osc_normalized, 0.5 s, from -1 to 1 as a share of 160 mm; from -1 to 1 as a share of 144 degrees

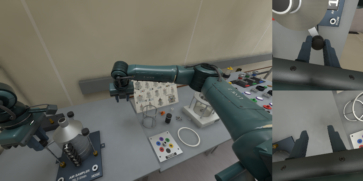R 546 -106 222, 34 -5 -94, -16 -99 -1, 42. L 411 224 215, 0 -1 -100, -99 15 0, 25. Base. Camera 113 -30 574, 78 -28 -56, -34 -94 0

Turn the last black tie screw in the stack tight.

[0.000, 0.000, 0.000, 0.000, 0.000, 0.000, 0.23, 0.000, 0.000, 0.000, 0.002, -0.003, -0.436, 0.70, 0.000, 0.000, 0.000]
